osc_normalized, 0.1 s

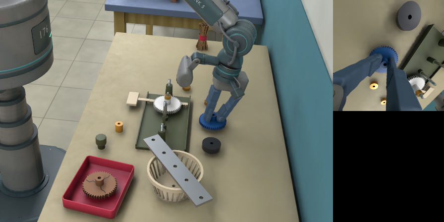R 697 -198 32, -19 -4 -98, -96 -21 19, 18. Camera 656 -1173 771, -7 80 -60, 99 12 5

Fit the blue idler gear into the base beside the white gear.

[-0.015, 0.000, 0.052, 0.000, 0.000, 0.000, 0.99]
